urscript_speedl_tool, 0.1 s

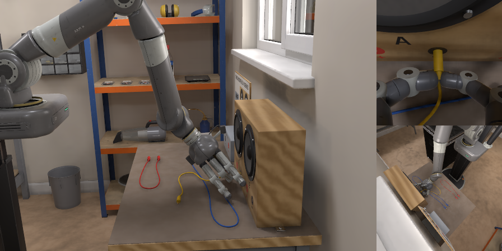R 128 496 1153, 67 73 -9, -4 -8 -100, 0, tips 0 -13 156, 30 105 172, 0 9 159, -30 100 175. Camera 537, -1 26 96, 100 3 0

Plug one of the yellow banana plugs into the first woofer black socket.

speedl(in_tool([-0.017, 0.006, -0.018, 0.00, 0.00, 0.00]), a=5)
rq_move(255)
set_thumb([0.000, 0.000, 0.000])
set_index([0.000, 0.000, 0.000])
set_middle([0.000, 0.000, 0.000])
set_ring([0.000, 0.000, 0.000])
